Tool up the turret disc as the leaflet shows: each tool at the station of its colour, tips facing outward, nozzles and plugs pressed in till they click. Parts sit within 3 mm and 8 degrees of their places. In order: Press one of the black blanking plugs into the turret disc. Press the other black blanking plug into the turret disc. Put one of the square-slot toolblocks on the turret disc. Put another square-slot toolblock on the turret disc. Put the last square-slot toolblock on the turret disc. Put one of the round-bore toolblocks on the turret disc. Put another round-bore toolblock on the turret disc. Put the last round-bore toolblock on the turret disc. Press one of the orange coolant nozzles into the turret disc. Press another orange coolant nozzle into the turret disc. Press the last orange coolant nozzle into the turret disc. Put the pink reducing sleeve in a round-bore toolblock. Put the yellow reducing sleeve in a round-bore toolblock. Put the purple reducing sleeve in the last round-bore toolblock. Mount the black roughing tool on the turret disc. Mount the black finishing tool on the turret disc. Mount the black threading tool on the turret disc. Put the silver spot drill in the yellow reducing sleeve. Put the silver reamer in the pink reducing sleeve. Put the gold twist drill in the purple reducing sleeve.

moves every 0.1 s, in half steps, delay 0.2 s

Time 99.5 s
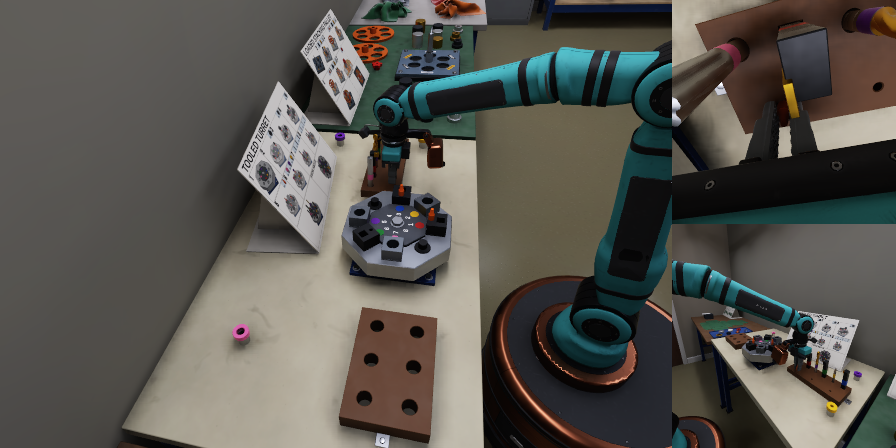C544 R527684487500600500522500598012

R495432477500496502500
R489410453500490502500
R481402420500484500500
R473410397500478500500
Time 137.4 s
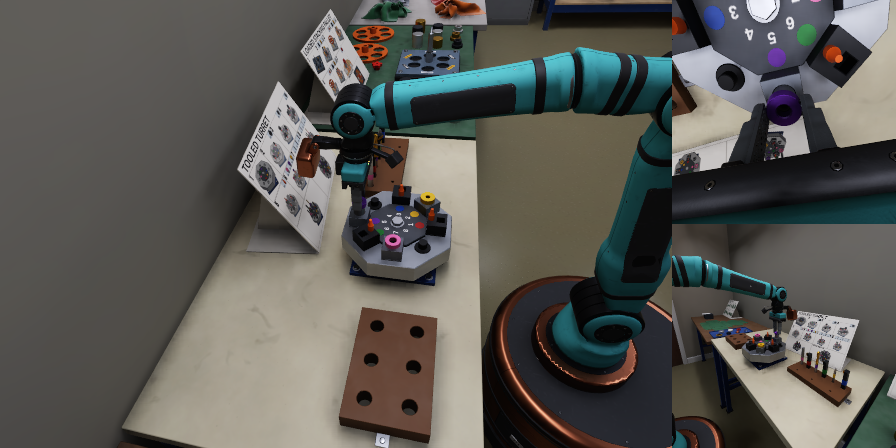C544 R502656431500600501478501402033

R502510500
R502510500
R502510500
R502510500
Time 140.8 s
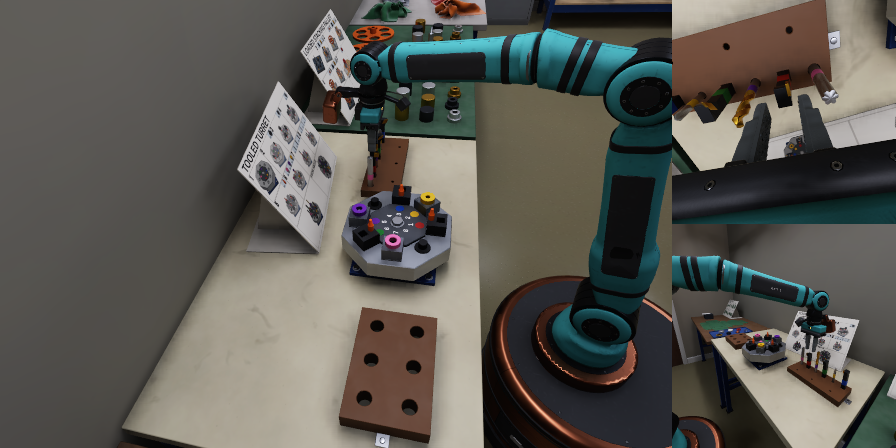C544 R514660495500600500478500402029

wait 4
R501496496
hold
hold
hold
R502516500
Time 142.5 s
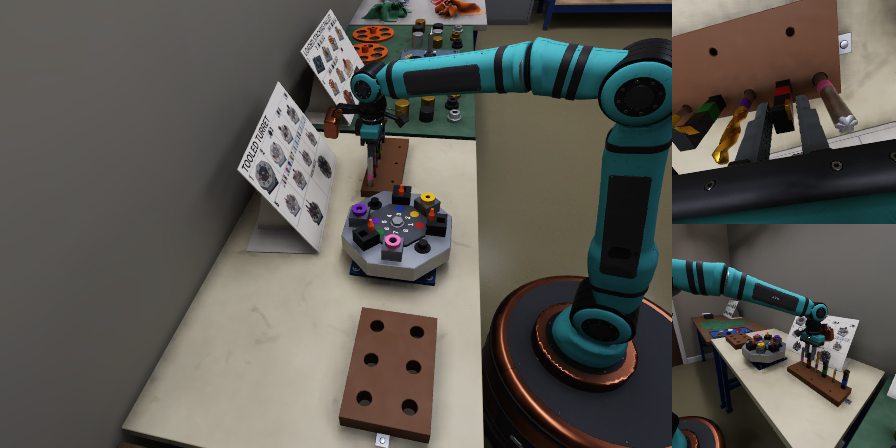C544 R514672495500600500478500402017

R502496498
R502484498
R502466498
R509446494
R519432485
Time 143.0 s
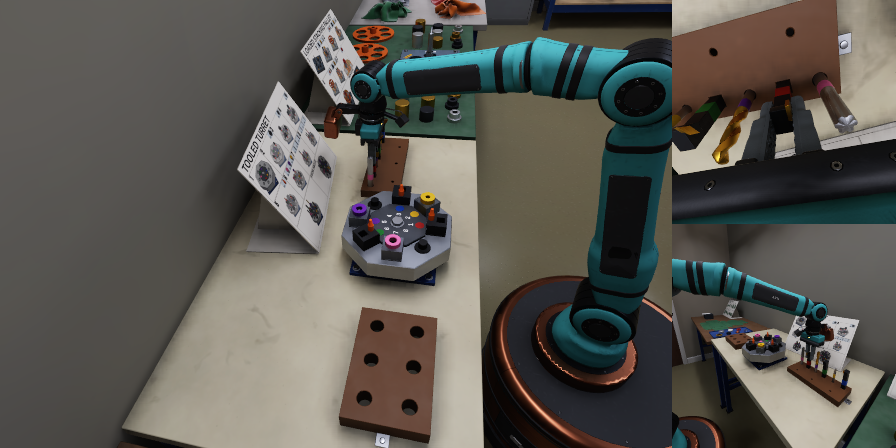C544 R514671495500600500478500402017

R545424465
R571422441
R591424420
R596430407
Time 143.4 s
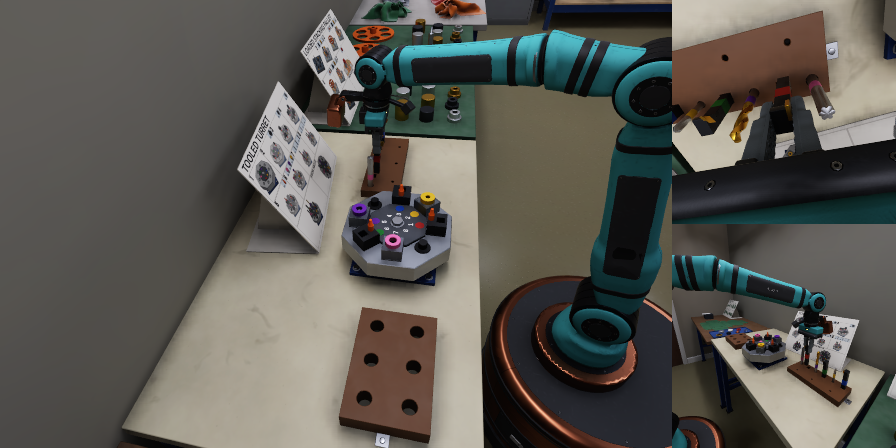C544 R518660492500600500478500402017

R592434397
R586438388
R575442379
R567446372
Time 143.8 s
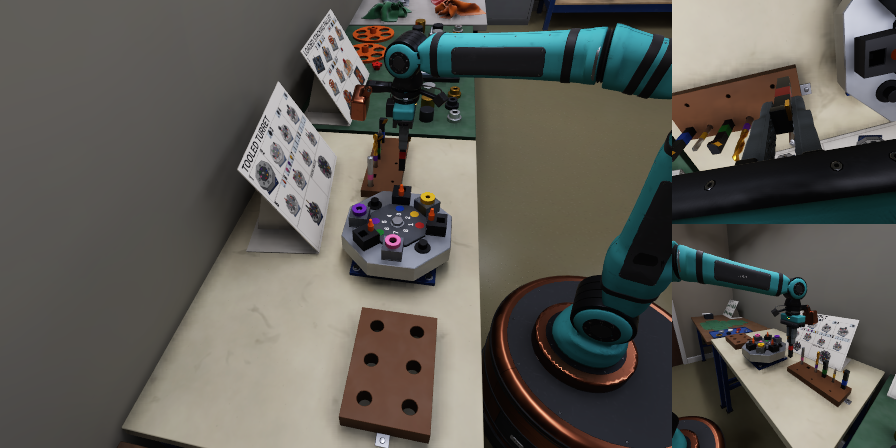C544 R534648476500600501478501402017

R554450365
R543454361498500500500
R529460356
R519468356
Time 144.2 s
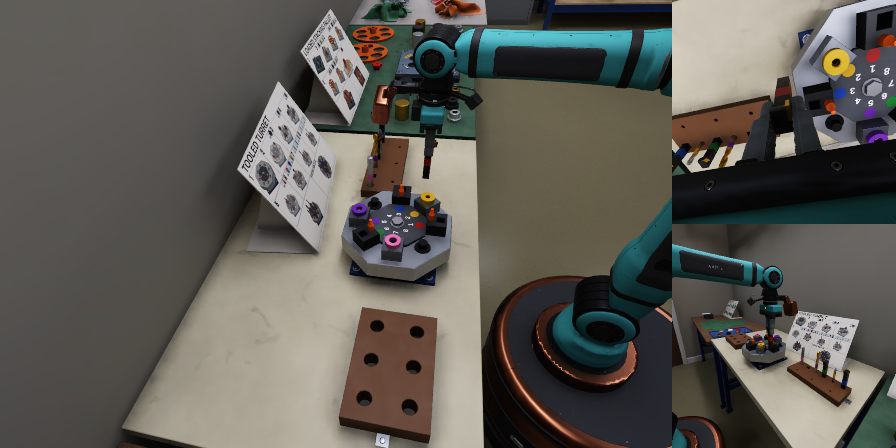C544 R546639453500600501478501402017

R509480367
R501494385
R497516421
R497534451
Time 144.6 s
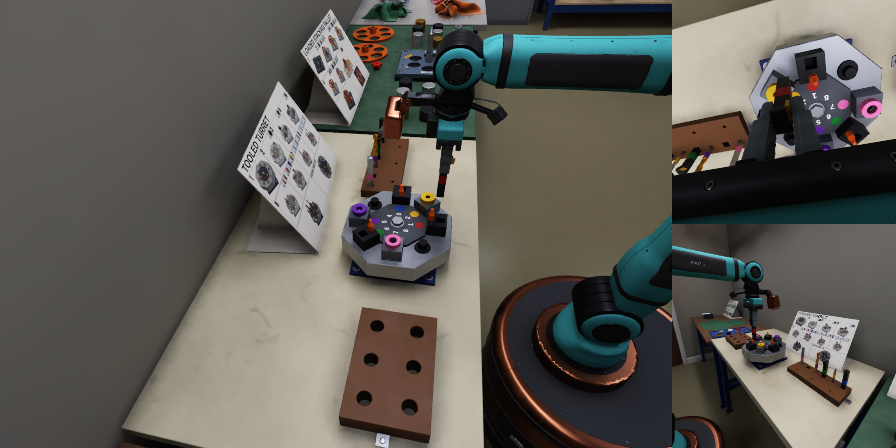C544 R549634429500600501478501402017

R498540480
R500534492
R502520498
hold
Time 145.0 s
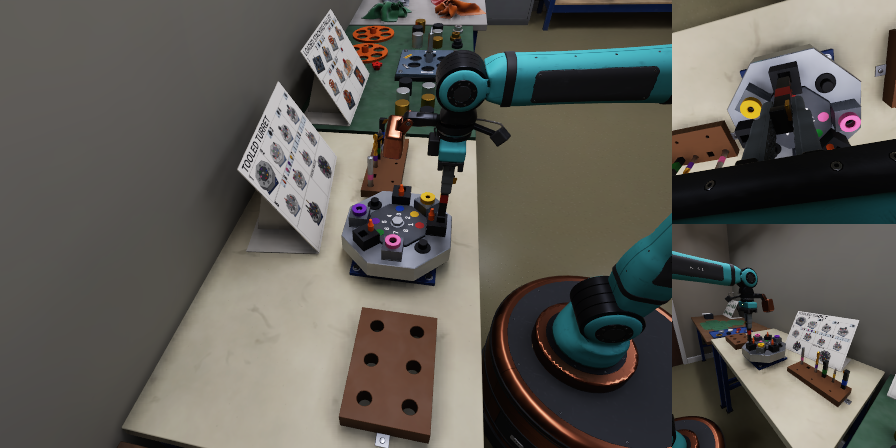C544 R548640421500600500478500402017

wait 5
R502498502
hold
hold
hold
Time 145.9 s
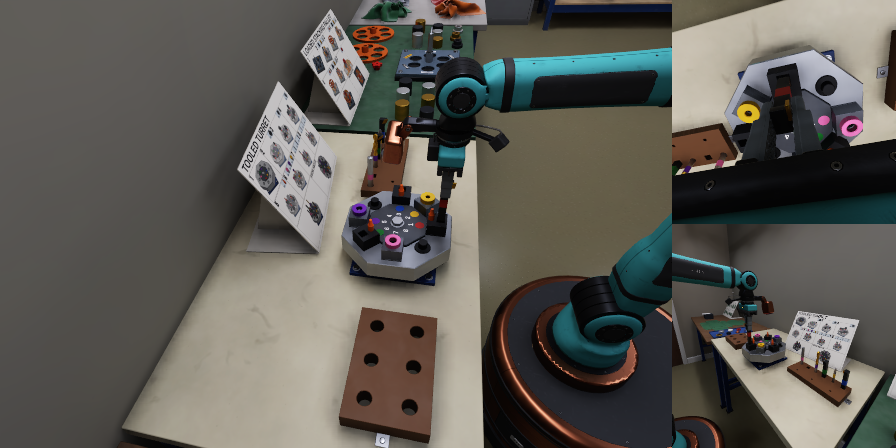C544 R548642421500600500478500402017

hold
R502500500
R500506500500502500500
R500510500
R502510500
R502510500
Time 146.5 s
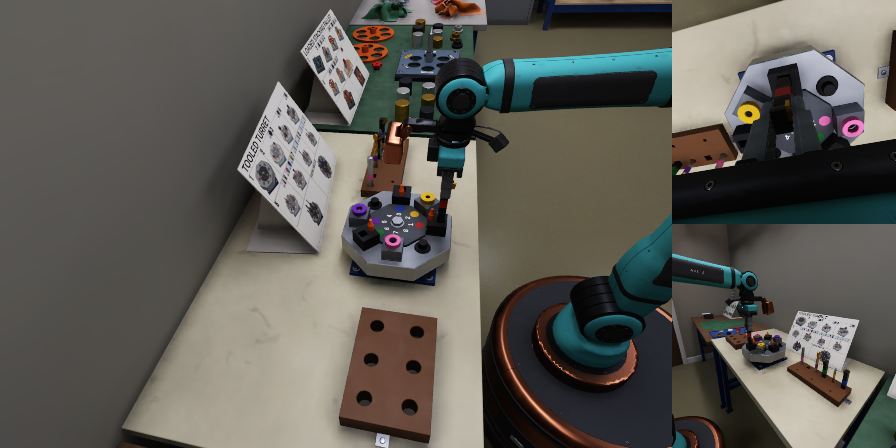C544 R548643421500600500478500402017

R502512500
R502512500
R502510500
R502510500
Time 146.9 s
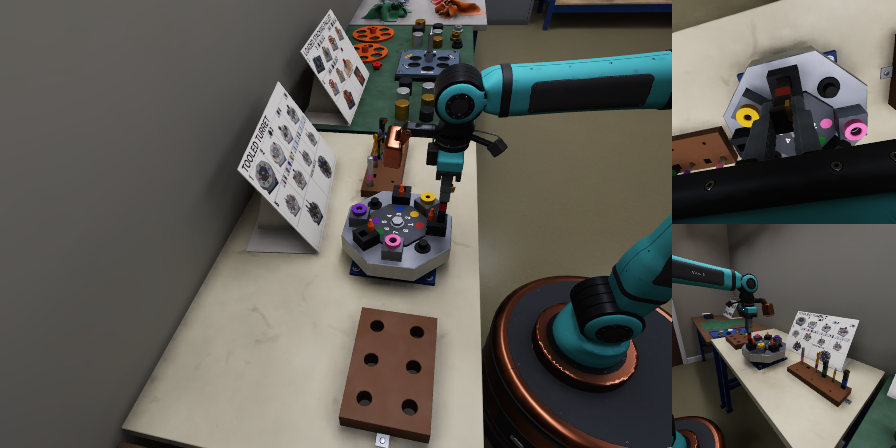C544 R548646421500600500477500403017

R502510500
R502510500
R502510500
R502510500
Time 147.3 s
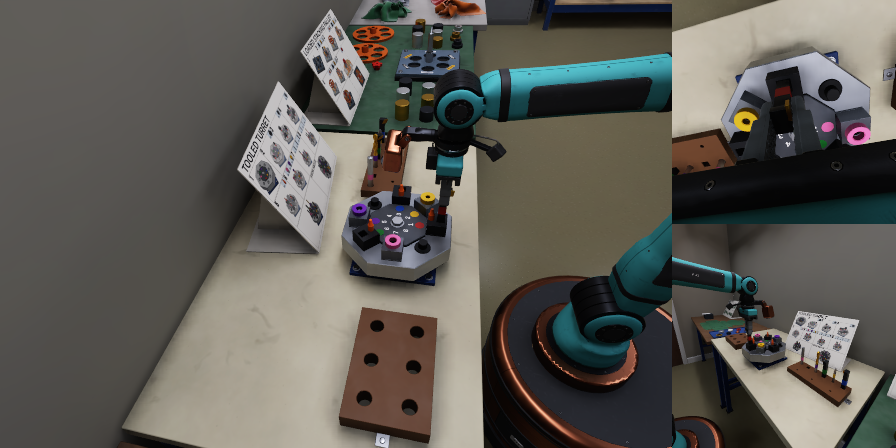C544 R548648421500600500477500403017

R502510500
hold
hold
hold
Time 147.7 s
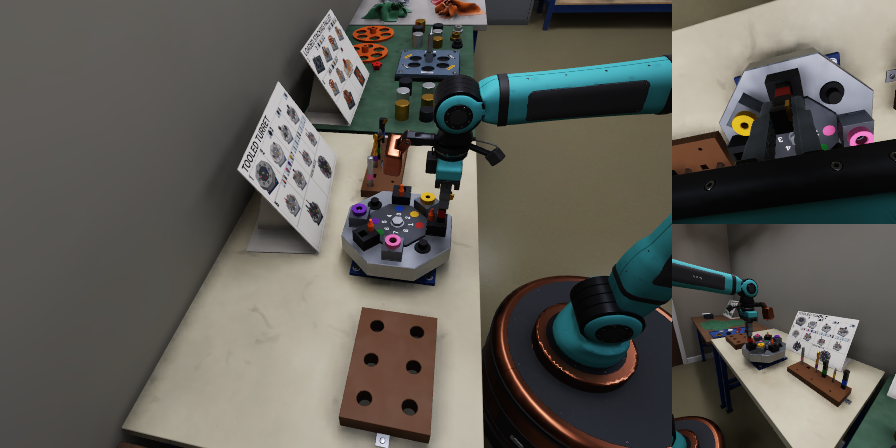C544 R548650421500600500477500403017

R502500500500500500515
R502500500500500500510
hold
hold
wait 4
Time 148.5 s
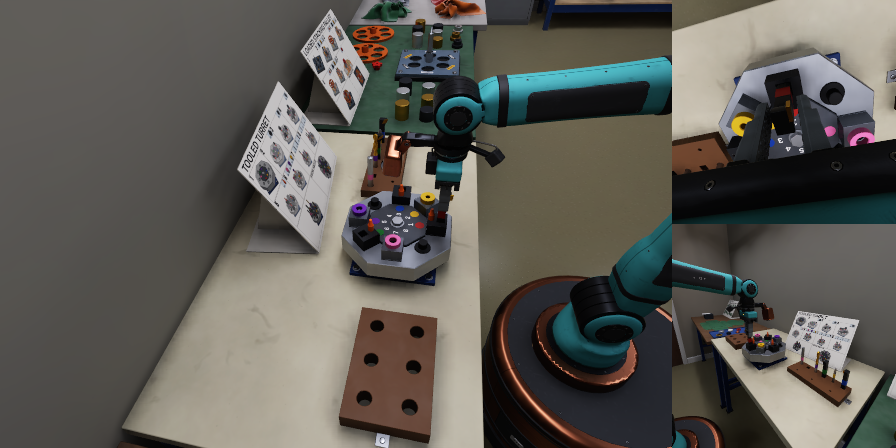C544 R548651421500600500477500403027

R502490500
R502474500
R502456501
R501442504
R497444521500500500505
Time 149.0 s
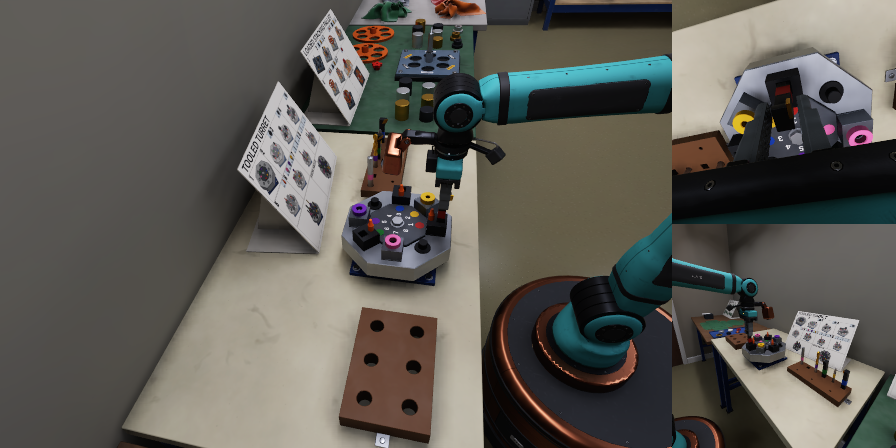C544 R548648421500600500477500403027

R489454552
R483472588
R479488620500500500497
R474498637
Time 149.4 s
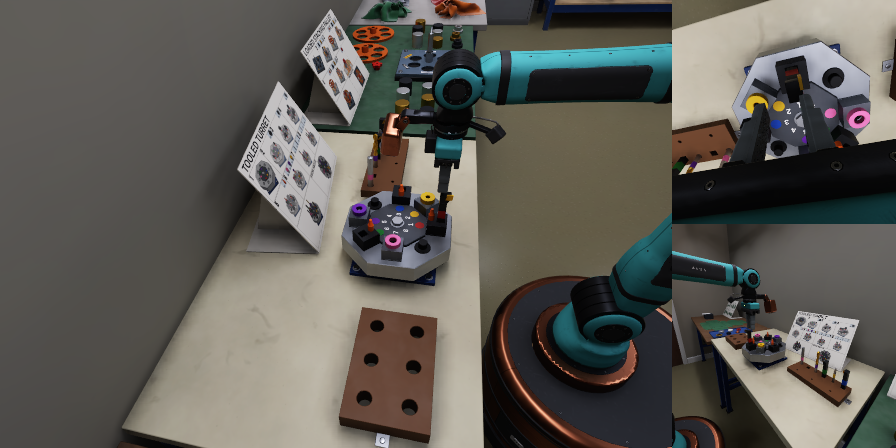C544 R547640426500600500477500403032

R472506646
R472510646
R473514648
R473518648
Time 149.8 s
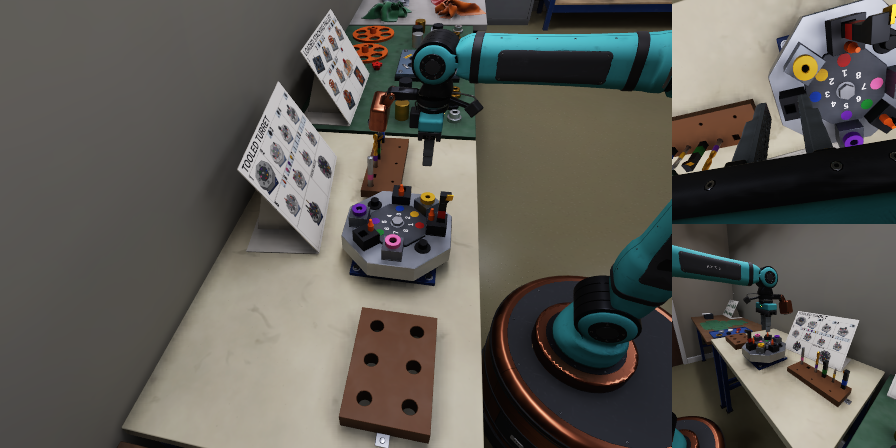C544 R542640450500600499477499403029

R473520648
R473522646
R472522644
R472522644
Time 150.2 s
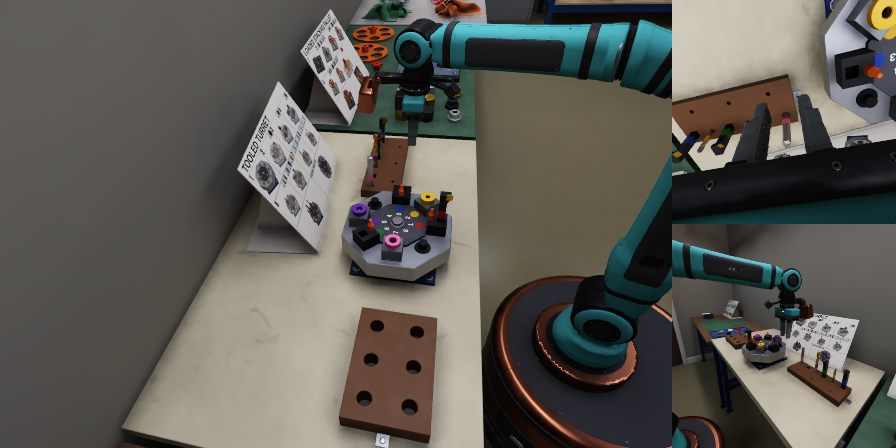C544 R537643476500600499477499403029

R472524644
R474528644
R474530644
R474532642502498501500
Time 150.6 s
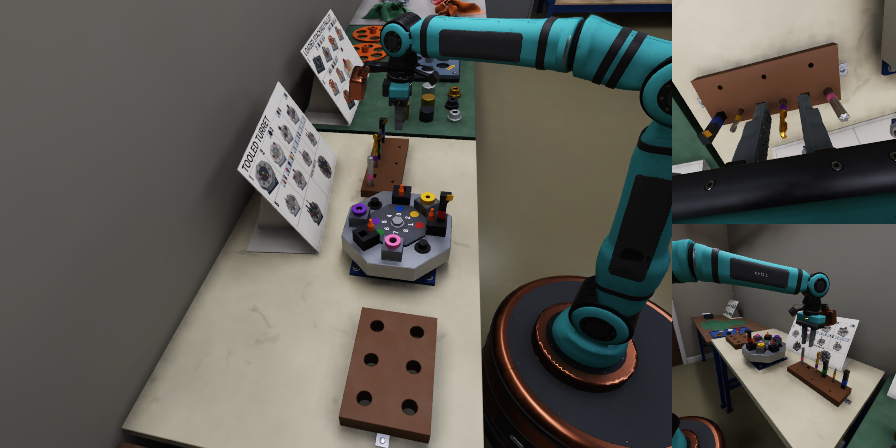C544 R532647502500600499477499403029

R473534640
R474536625
R479536605
R486534575
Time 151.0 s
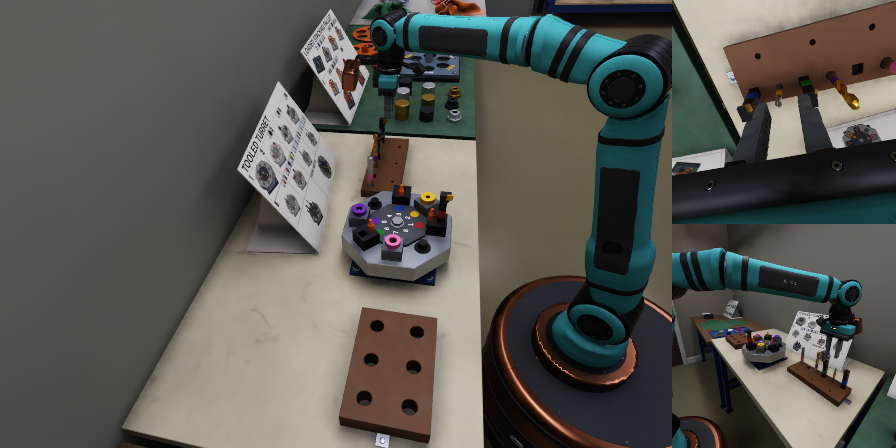C544 R527653527499600499478499402029

R493530543502500500500
R498522517
hold
hold
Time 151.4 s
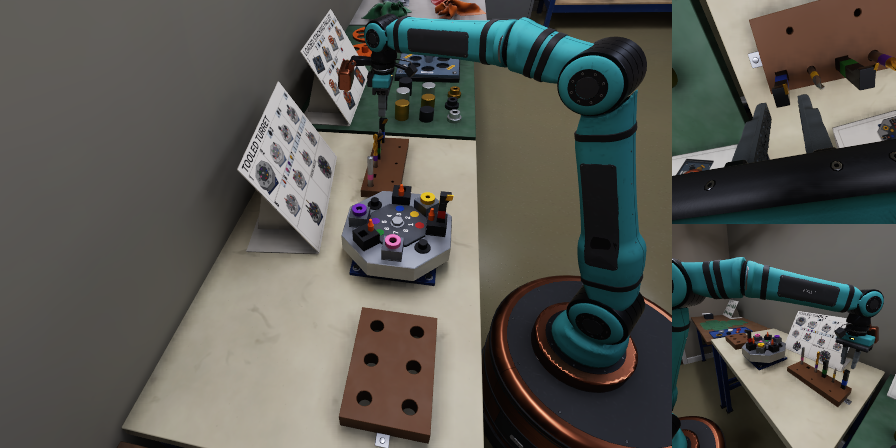C544 R524660540500600500478500402029

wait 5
R501496496
hold
hold
hold
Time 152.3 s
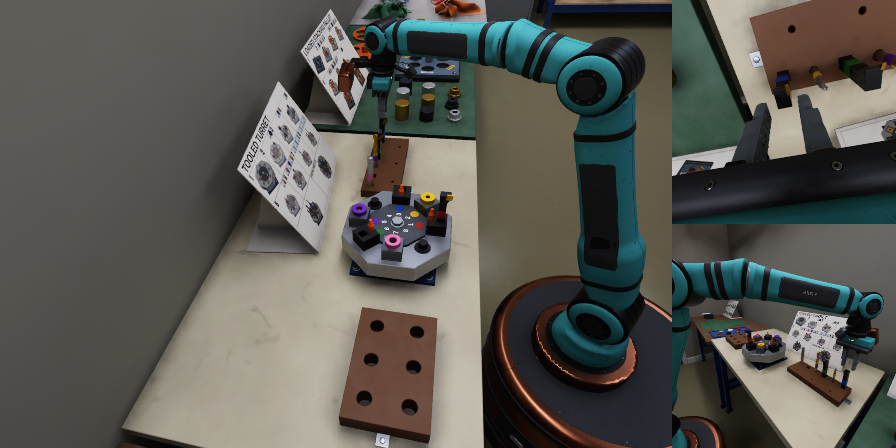C544 R524661540500600500478500402029

R500516500
R500534500
R500552500
R500554500
R502540500
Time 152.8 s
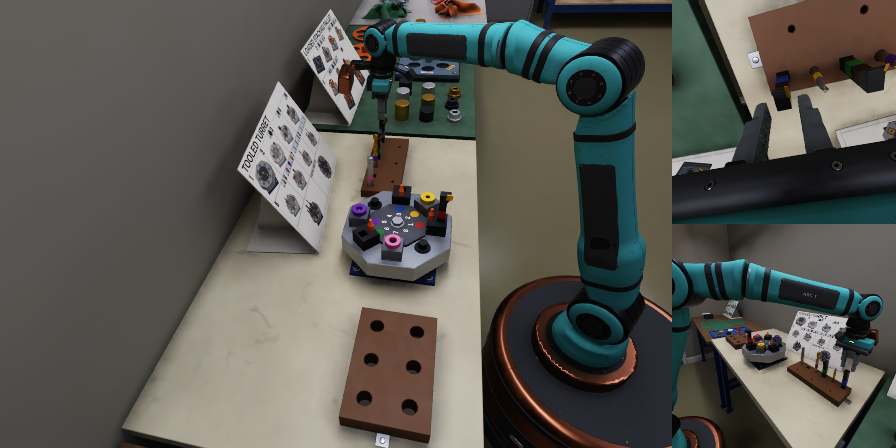C544 R524663540500600500478500402029

R502524498500500500478
R502508498
hold
hold
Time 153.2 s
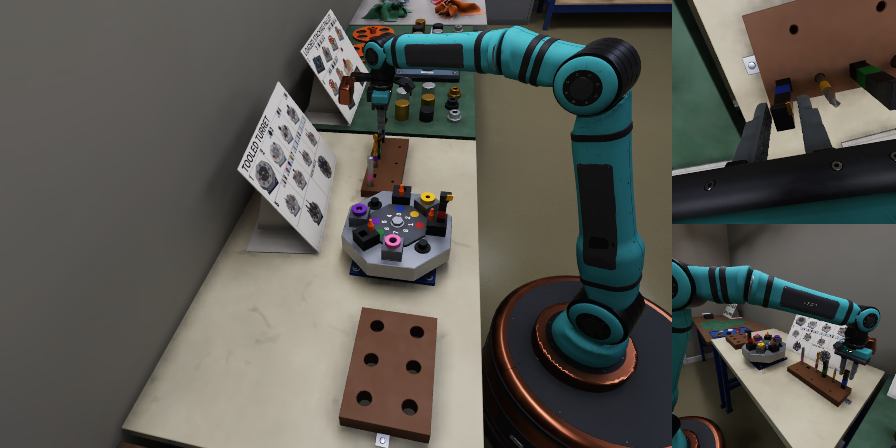C544 R524671540500600500478500402018

R502498498
R502484498
R502462498
R502424498
R503392493502498500500
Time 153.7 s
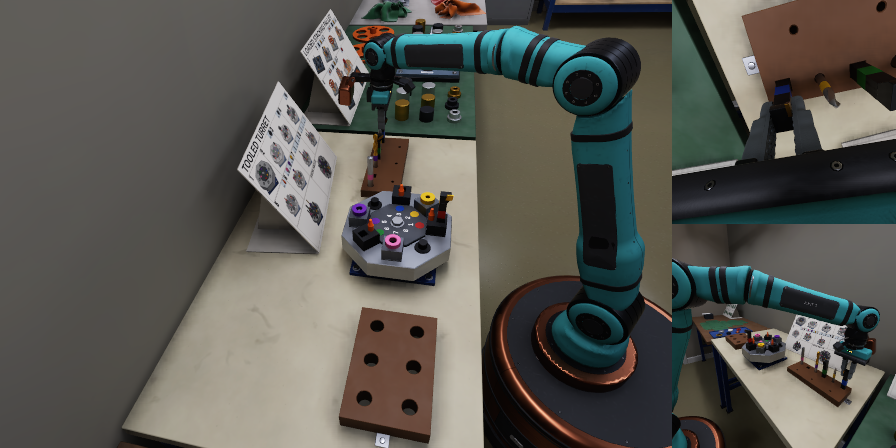C544 R524671540500600500478500402017

R503374477500490500500
R504372452500478500500
R507388415500460500500
R509408385500444500500
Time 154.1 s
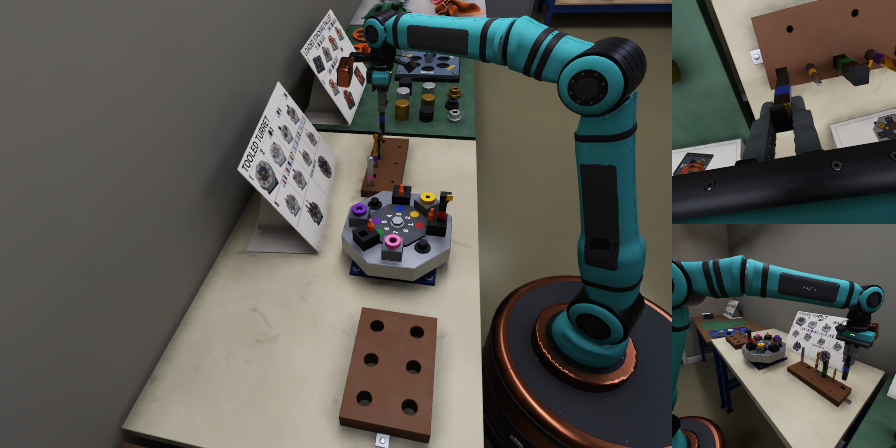C544 R524653538500600500481500402017

R510430362500432500500
R511450352500428500500
R512466346500426500500
R511476345498424500500
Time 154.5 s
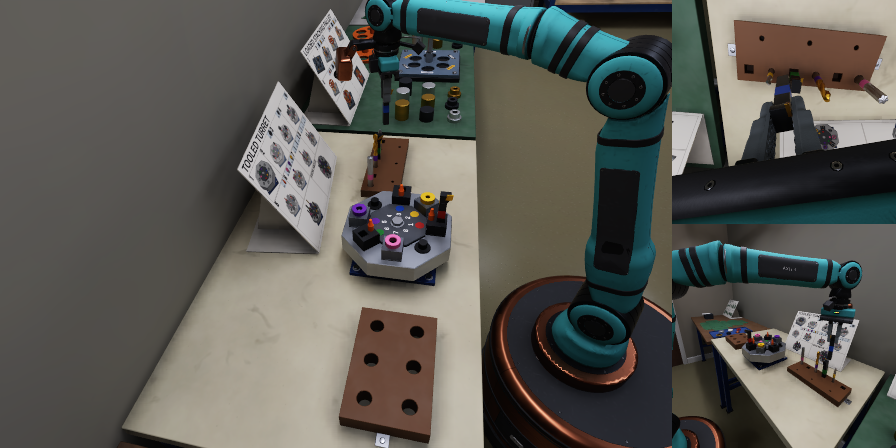C544 R525638519500600501516501401017

R511484343498422499500
R511490343498422499500
R511498341498422499500
R512504344498424499500
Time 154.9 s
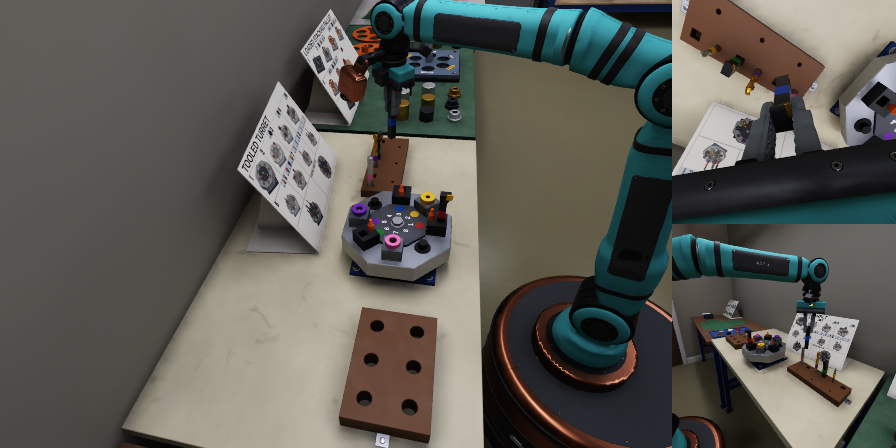C544 R527634492500600501559501419017

R512510350497426500500
R511516362498432501500
R509522386498444501500
R506526412500456500500
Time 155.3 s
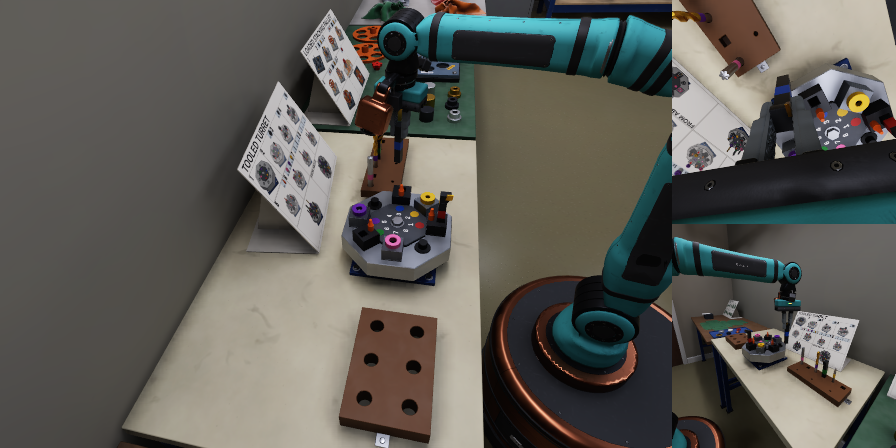C544 R528635465500600501589500454017

R504528446497474499500
R502528472
R502518491498496500500
hold
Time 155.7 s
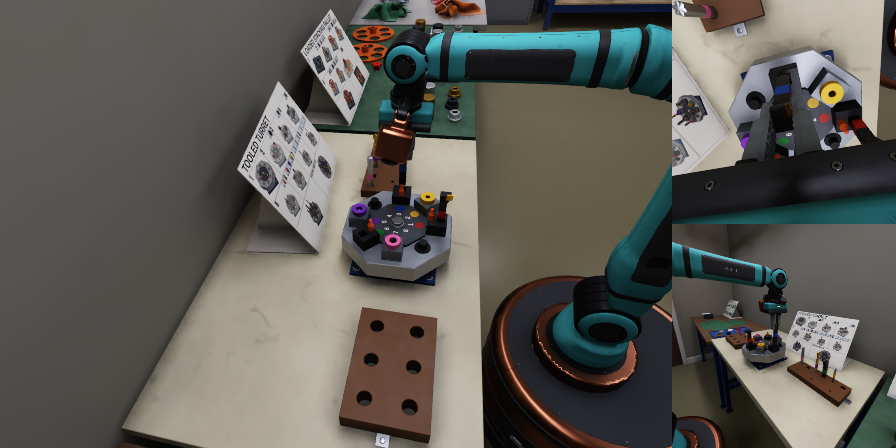C544 R529640450500600501597500477017

R502498500
hold
hold
hold
hold
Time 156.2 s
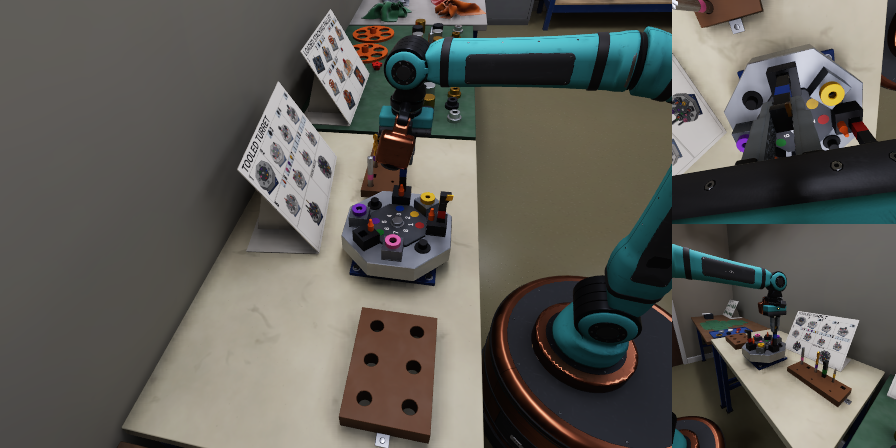C544 R529642450500600500598500478017

R502498500
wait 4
R502500500
R500506500
R500510500
R500510498
R502510498
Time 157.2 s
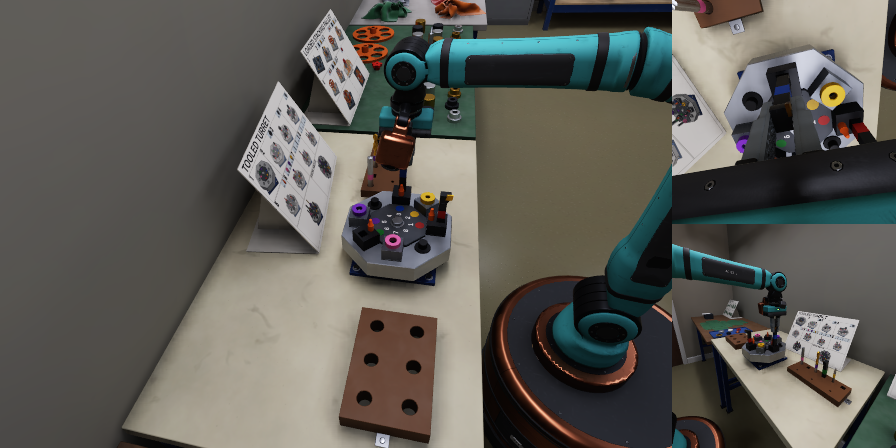C544 R529643450500600500598500478017

R502510498
R502510500
R502510500
R502510500
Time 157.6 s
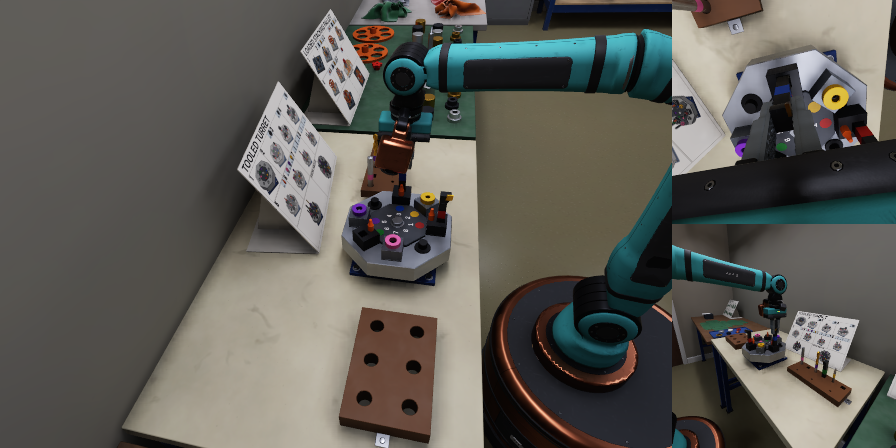C544 R529645450500600500598500478017

R502510500
R502510500
R502512500
R502512500
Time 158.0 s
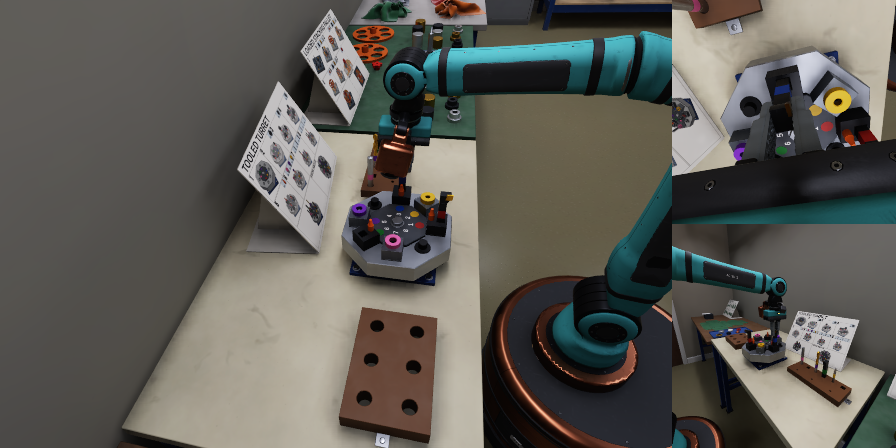C544 R529648450500600500598500478017

R502510500
hold
hold
R502496500
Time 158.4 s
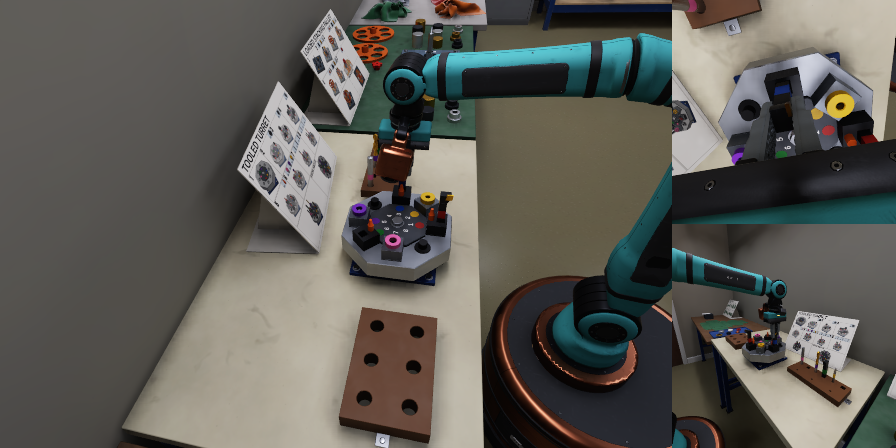C544 R529650450499600500598501478017

hold
hold
hold
R502498500500500500514
R502498500500500500510
